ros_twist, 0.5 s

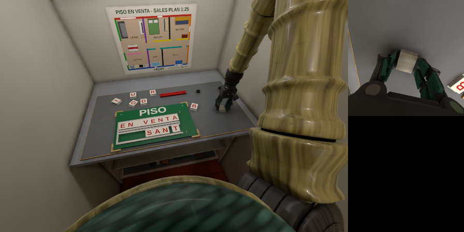R 564 -589 40, 0 0 -100, 39 92 0, 57. Head -25 48. Camera 121 -34 648, 61 -28 -74, -42 -91 0

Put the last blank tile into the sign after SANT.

twist: {linear: {x: 0.002, y: 0.001, z: -0.014}, angular: {x: 0.00, y: 0.00, z: -0.02}}
gripper: {position: 0.040}
head: {pan: 0.00, tilt: 0.00}
